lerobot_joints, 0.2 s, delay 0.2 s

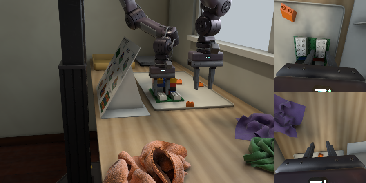R joints 59 73 -94 106 -60 -18 31, 355 -348 136, 0 0 -100, -100 3 0, 40. L joints 25 2 -74 73 -66 -63 43, 274 -84 35, 0 0 -100, -100 3 0, 40. Torso joints 868. Base. Camera -33 -1217 394, 16 94 -29, 99 -17 1
{"right_j1.pos": 58.9, "right_j2.pos": 72.9, "right_j3.pos": -93.7, "right_j4.pos": 106.5, "right_j5.pos": -59.8, "right_j6.pos": -17.7, "right_j7.pos": 30.8, "right_grip.pos": 37, "left_j1.pos": 25.0, "left_j2.pos": 2.1, "left_j3.pos": -73.5, "left_j4.pos": 73.0, "left_j5.pos": -65.8, "left_j6.pos": -63.3, "left_j7.pos": 43.2, "left_grip.pos": 37, "t1.pos": 867.8, "forward.pos": 0.0, "left.pos": 0.0, "turn_left.pos": 0.0}

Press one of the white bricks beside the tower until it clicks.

{"right_j1.pos": 58.8, "right_j2.pos": 72.9, "right_j3.pos": -93.7, "right_j4.pos": 106.4, "right_j5.pos": -59.7, "right_j6.pos": -17.6, "right_j7.pos": 30.7, "right_grip.pos": 37, "left_j1.pos": 24.3, "left_j2.pos": 0.4, "left_j3.pos": -70.8, "left_j4.pos": 73.7, "left_j5.pos": -70.9, "left_j6.pos": -65.9, "left_j7.pos": 46.4, "left_grip.pos": 37, "t1.pos": 867.9, "forward.pos": -0.1, "left.pos": 0.1, "turn_left.pos": 0.0}
